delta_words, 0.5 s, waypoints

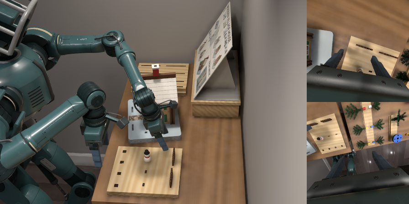R -206 873 929, 0 100 0, -12 0 -99, 84. L -23 1095 1220, 30 95 0, -2 1 -100, 84. Base. Camera 1202, -4 60 80, 100 6 0

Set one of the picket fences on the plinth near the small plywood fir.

R right 0 L right 27 down 25 near 22 tipnear 1 cw 5 tipright 3
